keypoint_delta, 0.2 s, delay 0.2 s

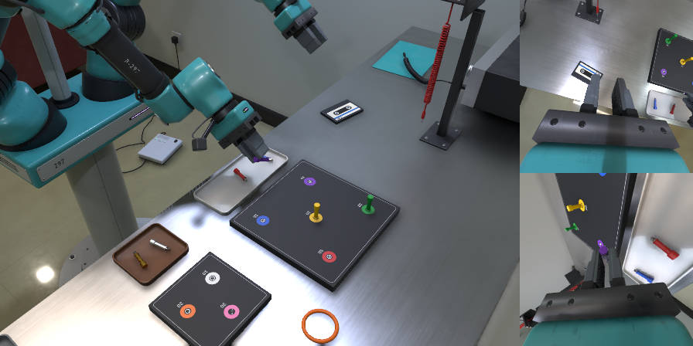R -17 606 749, 62 68 -38, -64 73 25, 11. L 125 487 1014, 64 66 -40, -53 -1 -85, 23. Camera 1543, -1 66 75, 100 2 0

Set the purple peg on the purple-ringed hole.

R519504510508497509518475479 L500500500
